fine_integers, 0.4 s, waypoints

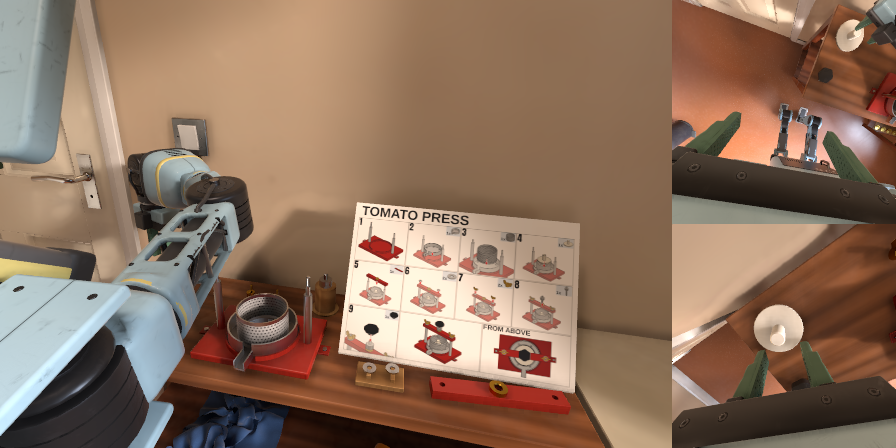R 599 6 96, -1 0 -100, -41 -91 0, 44. L 388 191 351, 0 0 -100, 0 -100 0, 110. Base. Camera -105 -489 484, 93 10 -36, 12 -99 4
59889,617,9552,-30712,6563,218,4364,38787,19111,35052,31403,35,2,11000,0,0,0

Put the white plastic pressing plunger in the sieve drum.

60471,1452,8632,-30682,6576,120,4361,38784,19087,35049,31401,34,1,11000,-43,-24,-3
